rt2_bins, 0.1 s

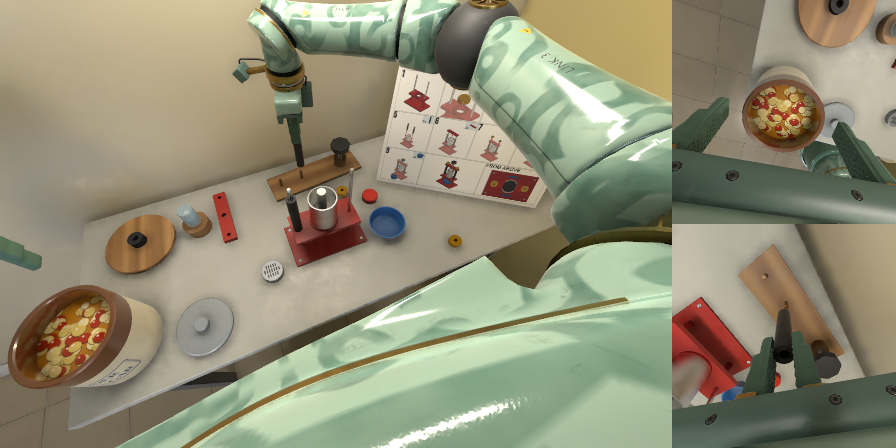R 587 -151 168, 0 0 -100, 93 -37 0, 18. L 422 344 253, 0 1 -100, 0 -100 -1, 110. Base. Head -26 60. Camera 124 -29 583, 45 -22 -87, -43 -90 0

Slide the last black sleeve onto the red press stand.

0 116 125 142 128 127 116 255 128 128 128 128 128 128 0 128 128 128 128 128
